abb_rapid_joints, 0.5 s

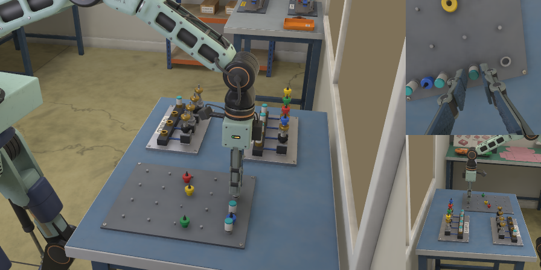R joints -11 62 -8 61 8 57 -4, 672 81 39, 0 -1 -100, -13 99 -1, 26. Torso joints 397. Base. Camera 863 -750 673, -27 82 -51, 95 31 0
MoveAbsJ [-11.2,61.9,-7.8,61.0,7.7,57.3,-3.9], vmax, fine, tool0;
g_MoveTo 25.5;
Set_torso [397.4];
Set_base [0.0,0.0,0.0];

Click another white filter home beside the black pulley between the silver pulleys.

MoveAbsJ [-11.9,62.8,-9.2,60.9,9.3,56.7,-4.8], vmax, fine, tool0;
Set_base [-0.2,0.0,0.0];
